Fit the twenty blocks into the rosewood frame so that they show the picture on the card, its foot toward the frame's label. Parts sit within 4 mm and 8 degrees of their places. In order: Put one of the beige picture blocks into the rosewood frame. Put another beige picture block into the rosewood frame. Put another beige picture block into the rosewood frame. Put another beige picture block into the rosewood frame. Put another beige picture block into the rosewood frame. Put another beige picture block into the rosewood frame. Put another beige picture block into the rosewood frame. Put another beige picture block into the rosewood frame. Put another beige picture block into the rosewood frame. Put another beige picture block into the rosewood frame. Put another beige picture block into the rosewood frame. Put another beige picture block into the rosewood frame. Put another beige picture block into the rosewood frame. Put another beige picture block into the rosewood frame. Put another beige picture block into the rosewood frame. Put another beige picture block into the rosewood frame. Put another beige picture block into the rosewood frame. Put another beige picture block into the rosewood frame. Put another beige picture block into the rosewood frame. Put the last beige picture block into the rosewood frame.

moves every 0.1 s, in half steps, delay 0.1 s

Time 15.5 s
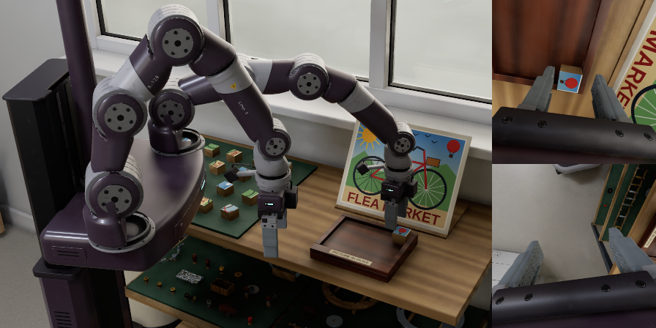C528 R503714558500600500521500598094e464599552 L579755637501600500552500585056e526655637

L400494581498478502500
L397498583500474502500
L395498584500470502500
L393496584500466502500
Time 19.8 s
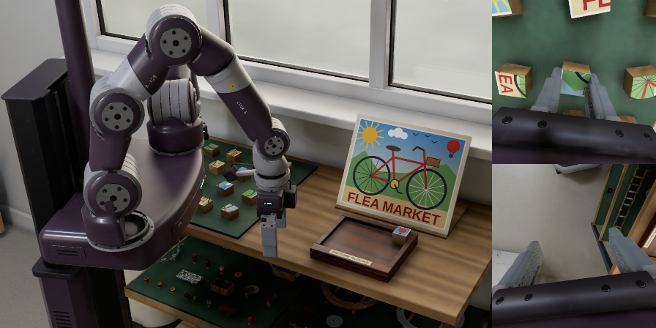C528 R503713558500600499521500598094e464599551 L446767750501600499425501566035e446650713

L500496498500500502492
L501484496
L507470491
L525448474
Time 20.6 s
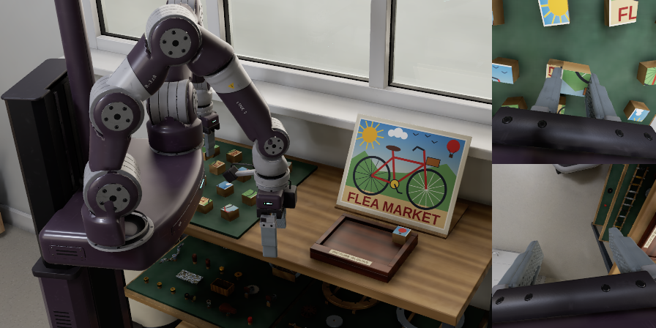C528 R503713558500600499521501598094e464599551 L458753738499600501425499566035e453636707

L594496408
L596498408500498498500
L596498406500496498500
L594498406498496498500
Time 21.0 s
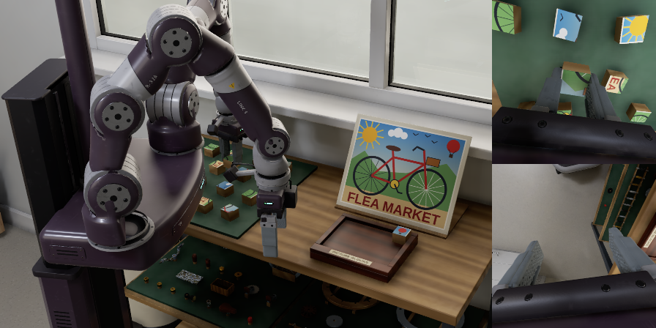C528 R503713558500600499521501598094e464599552 L479753719500600501423499564035e469629698

L594498408498496498500
L594498408
L596498410498496498500
L596498408
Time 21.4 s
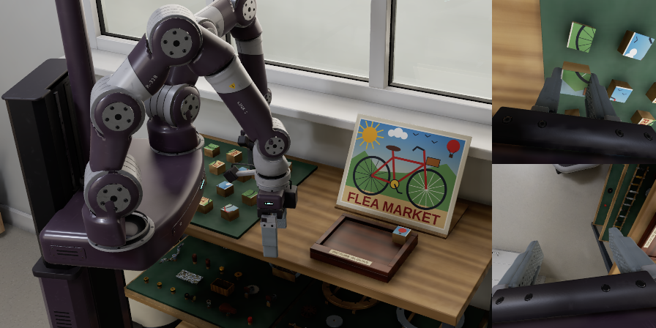C528 R503713558500600499521501598094e464599552 L500753699500600501422499562035e486627687

L596498408500496498500
L594498408
L594498408498498498500
L594498408498496498500
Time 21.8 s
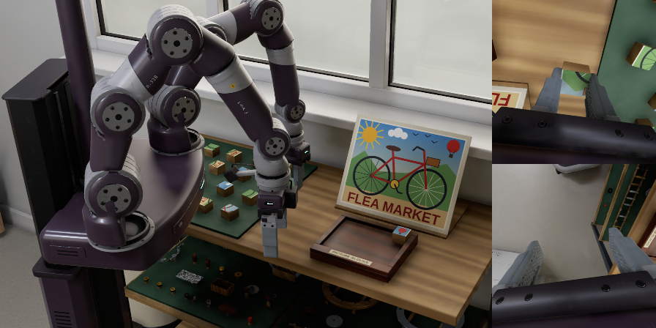C528 R503714558500600499521501598094e464599552 L521753679499600501420499560035e502628671

L596500408498496498500
L596500408498496498500
L596498408
L596500408498496498500
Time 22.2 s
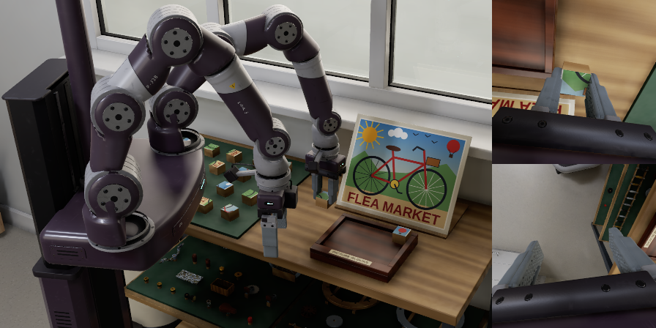C528 R503714558500600499521501598094e464599552 L542753659499600501418499558035e512631654

L596502408
L596504410500498498500
L594506410500498498500
L587506415
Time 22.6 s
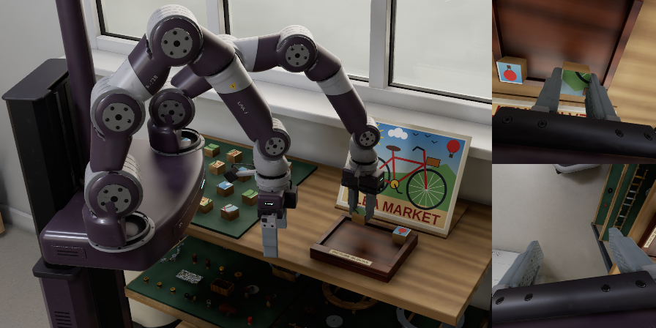C528 R503714558500600499521501598094e464599552 L563754639499600501417499556035e520639640

L578504426497498496500
L554502450
L530500470
L512498486
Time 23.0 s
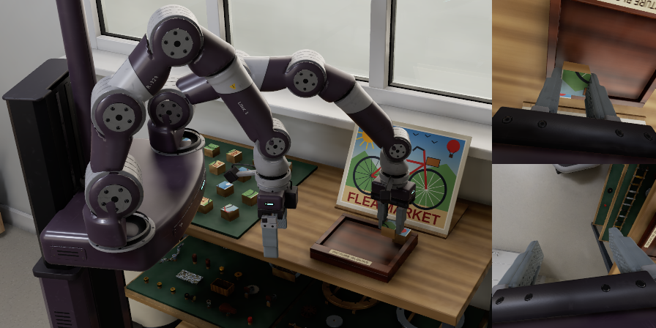C528 R503714558500600499521500598094e464599552 L577755625500600500416500555035e525651631

hold
hold
hold
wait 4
L498508500
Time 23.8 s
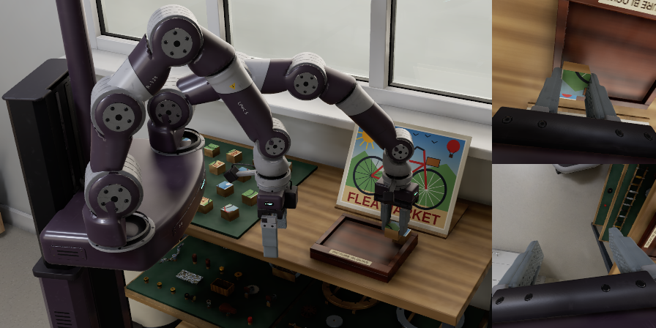C528 R503714558500600500521500598094e464599552 L578755625500600499416500555035e525652630

L500518500502498500500
L500524500
L502526502
L502526502
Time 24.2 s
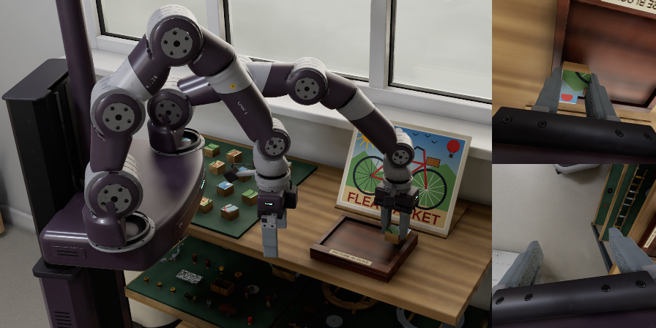C528 R503714558500600500521500598094e464599552 L578758625500600500416500554035e526656630

L504522499
L504514497
L502506498500500500515
hold
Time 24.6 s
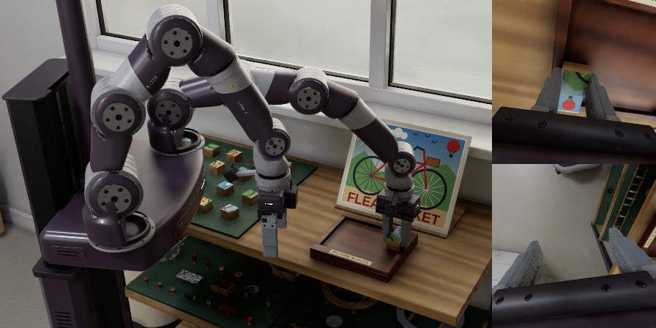C528 R503714558500600500521500598094e464599552 L580764625500600500416500554035e526661630

L500500500
L498500500
hold
hold
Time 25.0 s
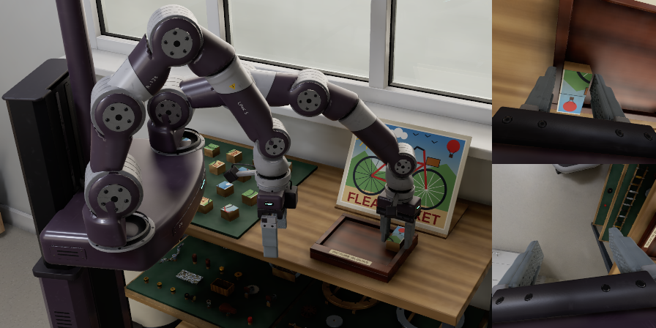C528 R503714558500600500521500598094e464599552 L580764625500600500416500554050e526662630

L498484500
L496470501
L486456512500502500500
L473450526500506500506
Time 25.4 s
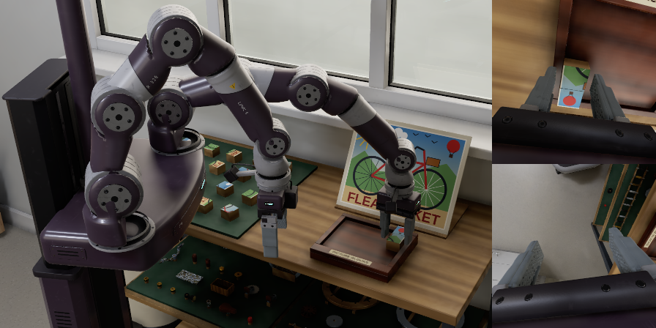C528 R503714558500600500521500598094e464599552 L579760625500600500416500554050e526659630

L455464551500512500500
L435484572500516500500
L421496588500522502500
L415498597500528502500
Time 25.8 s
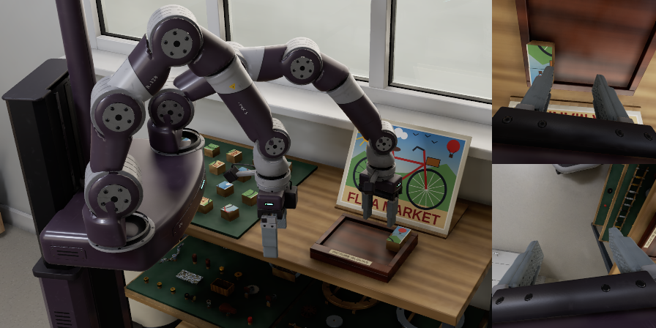C528 R503714558500600500521500598094e464599552 L569754638501600500422501563056e523645636

L413498599500532502500
L411498599500536502500
L411498599500538502500
L411498599500538502500
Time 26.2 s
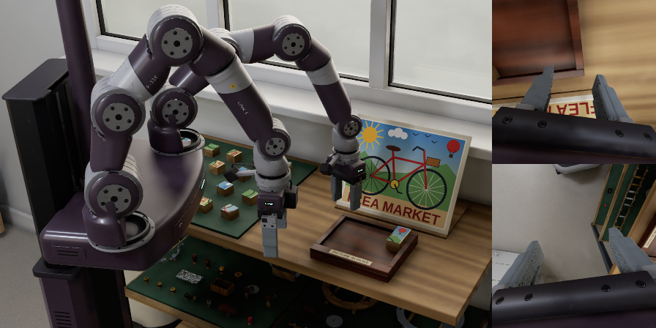C528 R503714558500600500521500598094e464599552 L550754660501600499440501580056e517637651

L411498599502536502500
L413498597502536500500
L413498599500538500500
Re498500500 L411498599500538502500e455492579
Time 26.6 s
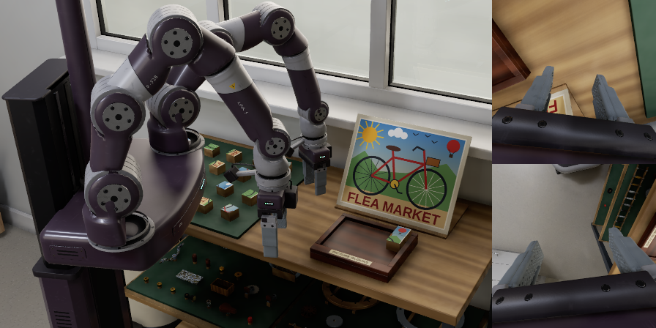C528 R503714558500600500521500598094e464599552 L532754682501600499465501594056e508633667

L411498599502536502500
L411498599502536502500
L411498599502538502500
L413498599502538502500
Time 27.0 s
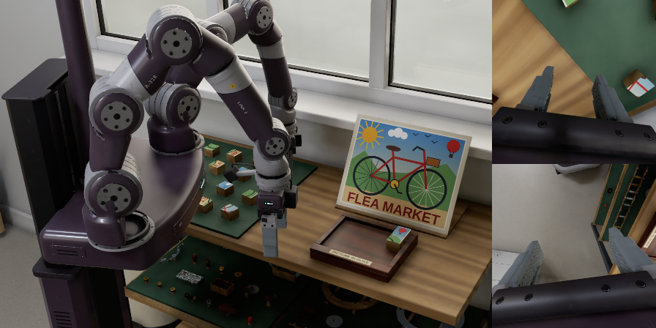C528 R503713558500600500521500598094e464599551 L513754704501600499493501600056e496632684

L413498599502536502500
L413500601502536500500
L413500601502538500500
L411500601502538502500
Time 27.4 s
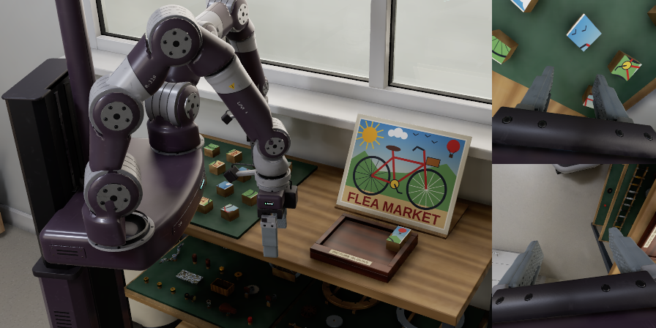C528 R503713558500600500521500598094e464599551 L494754726501600499521501598056e481634697

L413500601502536502500
L413504601502534502500
L413508601502532502500
L415510599502530500500
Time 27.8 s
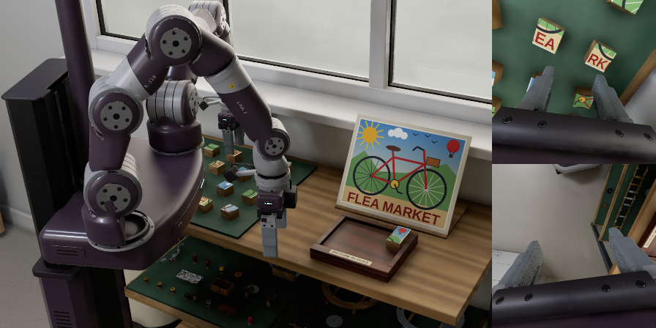C528 R503713558500600500521500598094e464599551 L475755748500600499546501589056e467640708

L421510588502524500500
L436508574504516501500
L457504551504510501500
L476502528502506502500
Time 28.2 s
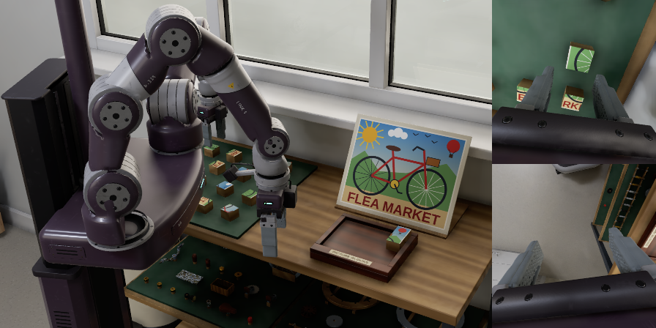C528 R503713558500600499521500598094e464599551 L460757766500600499559500580056e456652714

L490500512
hold
hold
hold
hold
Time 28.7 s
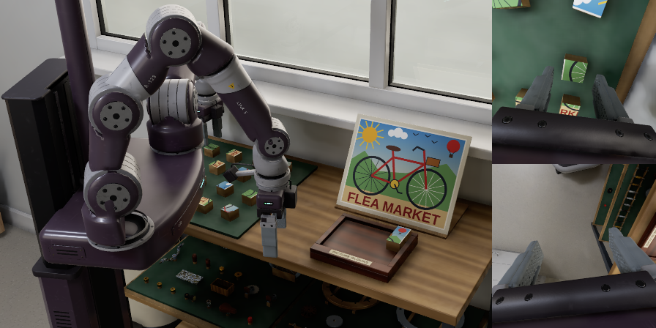C528 R503713558500600499521501598094e464599551 L458758769500600500561500579056e454656715

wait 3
L500514498
L500532498
L500540498
L498536500500500500494
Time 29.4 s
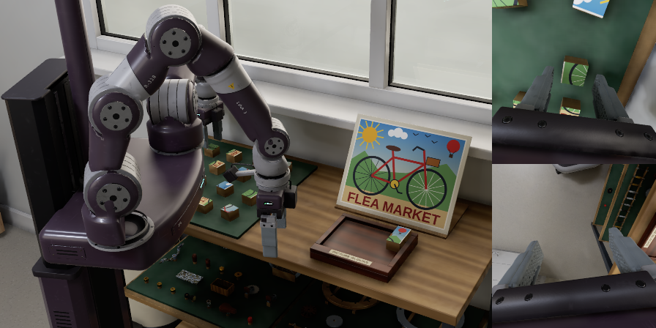C528 R503713558500600499521500598094e464599551 L458761769500600500561501579056e454659716

L498522500
L500506498502500500479
hold
hold
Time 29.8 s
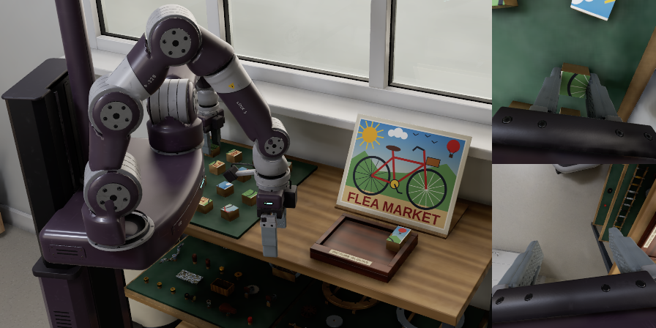C528 R503713558500600499521501598094e464599551 L458767769500600500561500579035e454664716

hold
L500496498500500500492
L501484496
L505470491500498500500
L515446478500494500500
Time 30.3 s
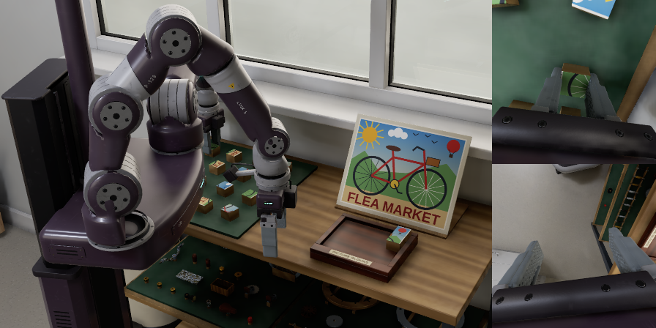C528 R503713558500600499521501598094e464599551 L458766769500600500561500579035e454662716

L530432457500492500500
L549444432498486500500
L564466412498480498500
L573484401498474498500
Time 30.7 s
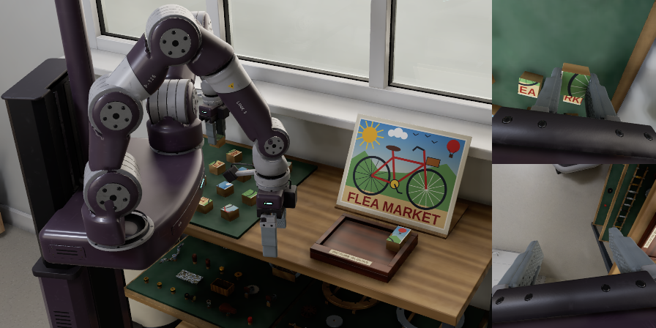C528 R503713558500600499521501598094e464599551 L465754760500600501555499583035e458646712

L578494394498470500500
L578498394498466500500
L578498392498464500500
L578498392498464498500
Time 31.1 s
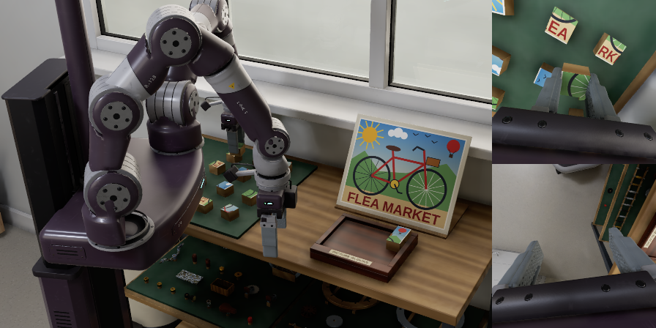C528 R503713558500600499521501598094e464599551 L482753738500600501535499594035e470635703

L580498392498464498500
L578498394498464498500
L578498394498464498500
L578498392498464498500
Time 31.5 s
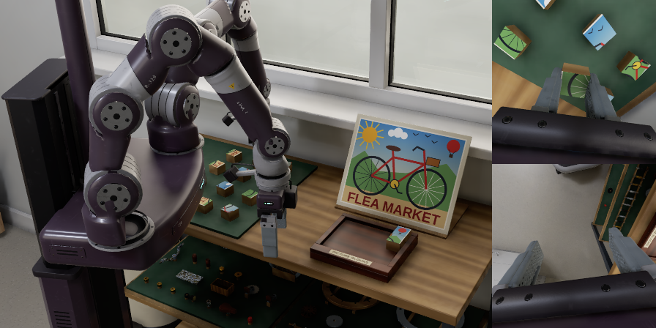C528 R503713558500600499521501598094e464599551 L499752715500600501509499600035e484630692

L578498392498464498500
L578498394498464500500
L578500394498464500500
L578500394500464498500
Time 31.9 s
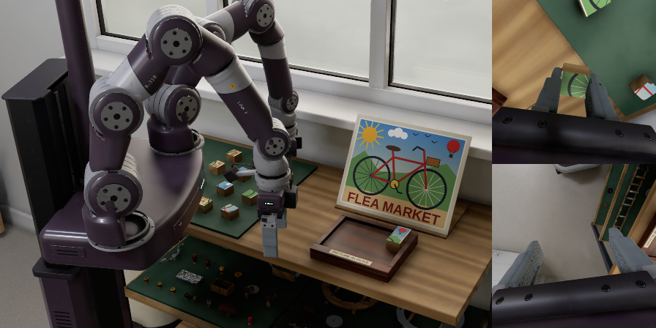C528 R503714558500600499521501598094e464599551 L517752692499600501481499598035e498629677

L578498392500464498500
L580498392498464498500
L580498394498464498500
L580498394498464498500
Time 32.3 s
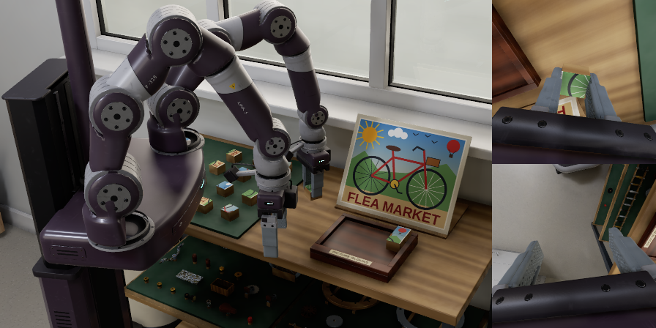C528 R503714558500600499521501598094e464599552 L534753669499600501455499589035e510630659

L580500394498464498500
L578500394498466498500
L580502394500466498500
L580504394500468498500
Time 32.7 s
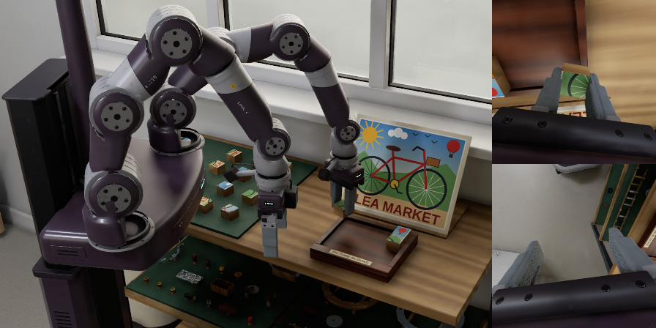C528 R503714558500600499521501598094e464599552 L552753646499600501433499574035e517635643

L576506396497472496500
L566506410497478496500
L554504428498484498500
L536502453500490498500
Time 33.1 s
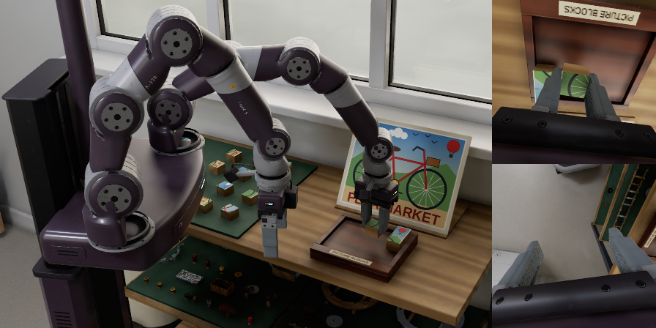C528 R503714558500600499521501598094e463599552 L568754624499600501419499559035e522644629

L518500473500494498500
L508498487
L501498496
hold
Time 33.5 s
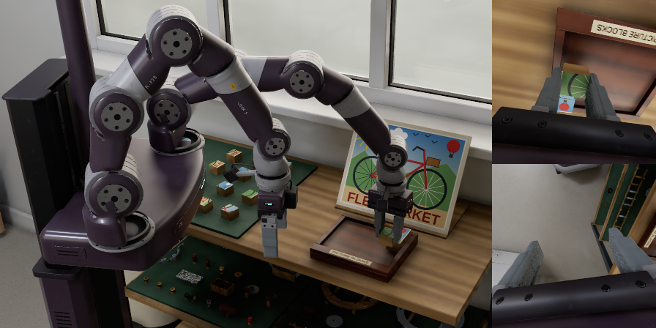C528 R503714558500600500521500598094e463599552 L573755617500600500416500554035e523649625

hold
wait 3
L496498501
hold
hold
